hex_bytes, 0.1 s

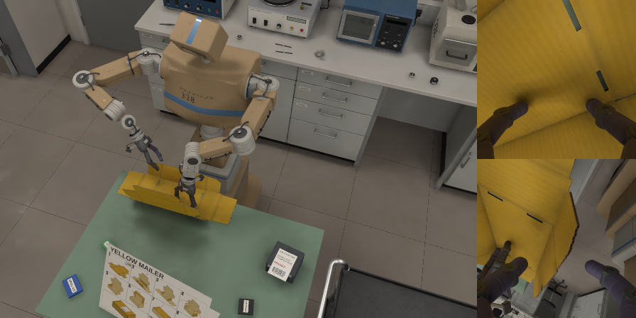R -351 1576 1183, 52 77 -36, 5 39 92, 65, tips 0 -41 146, 0 41 147. L -225 1627 998, -20 96 -18, 69 1 -72, 65, tips 0 42 146, 0 -40 146. Base. Camera 2506, 1 79 61, 100 -1 0

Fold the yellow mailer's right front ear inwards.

88A7F97D97BD7AE8CC7A88008008008008008008008008008008008006E4800800800800800800800800800
